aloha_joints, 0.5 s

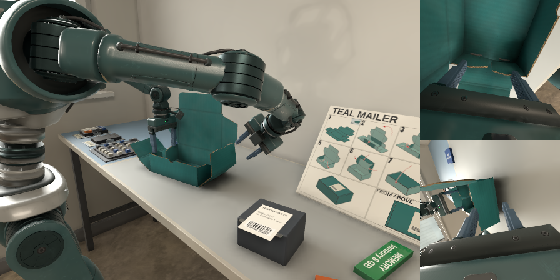R joints 77 47 -100 64 144 -64 -15, 540 -224 138, 0 75 -66, 17 -65 -74, 50. L joints 88 30 -114 94 86 -65 -15, 457 128 83, 1 -1 -100, -99 -16 0, 91. Torso joints 480. Base. Camera -92 -775 422, 63 72 -29, 75 -66 -2
[1.534, 0.527, -1.989, 1.644, 1.503, -1.128, -0.268, 0.83, 1.348, 0.824, -1.740, 1.113, 2.506, -1.113, -0.266, 0.45, 0.480, 0.000, 0.000, 0.000]

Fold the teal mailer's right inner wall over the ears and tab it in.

[1.505, 0.517, -2.000, 1.615, 1.499, -1.108, -0.282, 0.83, 1.141, 0.722, -1.610, 0.986, 2.467, -1.055, -0.312, 0.45, 0.478, 0.000, 0.000, 0.000]
